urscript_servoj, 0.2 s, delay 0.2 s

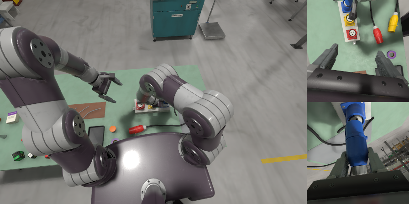R joints -32 20 67 74 122 -52 6, 390 -160 190, 19 -67 -72, 93 -10 34, 48. L joints 5 23 2 120 38 43 28, 407 126 341, 1 -42 -91, -90 40 -19, 94. Torso joints 904. Camera 7 -9 910, 48 -8 -88, -16 -99 0
servoj([-0.5569, 0.3566, 1.1711, 1.2843, 2.1212, -0.9055, 0.1115]) # right
rq_move(124) # right
servoj([0.0875, 0.4066, 0.0434, 2.0943, 0.6695, 0.7446, 0.4933]) # left
rq_move(0) # left
set_torso([0.904])

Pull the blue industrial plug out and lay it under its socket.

servoj([-0.4239, 0.0706, 1.2474, 1.4999, 2.0900, -0.5720, 0.1043]) # right
rq_move(151) # right
servoj([0.0871, 0.4062, 0.0428, 2.0940, 0.6686, 0.7444, 0.4951]) # left
